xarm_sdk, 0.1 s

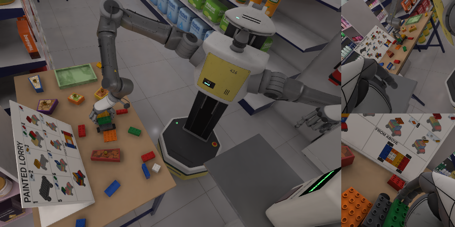R 535 -419 46, 1 0 -100, 79 -61 1, 57, tips 13 14 134, 25 87 135, 7 87 134, -11 47 60. L 269 399 378, 0 0 -100, -42 91 0, 55, tips 11 -2 134, 16 -100 136, 7 -47 80, -11 -44 71. Base. Camera 923 55 867, -60 -20 -77, -49 86 16
right.set_servo_cartesian([534.7, -418.8, 45.7, 179.4, -0.2, 52.4])
right.set_gripper_position(469)
right.move_thumb(12.6, 14.0, 133.5)
right.move_index(25.4, 87.3, 134.9)
right.move_middle(7.1, 87.4, 134.1)
right.move_ring(-10.7, 47.1, 60.1)
left.set_servo_cartesian([268.8, 399.1, 377.7, 179.8, 0.1, -155.1])
left.set_gripper_position(451)
left.move_thumb(10.6, -2.0, 133.8)
left.move_index(16.2, -99.7, 135.5)
left.move_middle(6.6, -46.7, 80.2)
left.move_ring(-11.1, -43.8, 71.3)
base.move(0.0, 0.0, 0.0)

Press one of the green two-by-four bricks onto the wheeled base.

right.set_servo_cartesian([531.9, -420.0, 38.3, 180.0, 0.0, 52.4])
right.set_gripper_position(349)
right.move_thumb(13.6, 26.0, 132.5)
right.move_index(25.4, 82.3, 134.9)
right.move_middle(7.1, 81.4, 134.1)
right.move_ring(-11.1, 46.4, 60.2)
left.set_servo_cartesian([270.5, 398.0, 378.3, 179.7, 0.1, -155.1])
left.set_gripper_position(450)
left.move_thumb(10.2, -2.7, 133.8)
left.move_middle(6.6, -46.7, 80.3)
left.move_ring(-11.1, -44.1, 70.5)
base.move(-0.1, 0.1, 0.0)
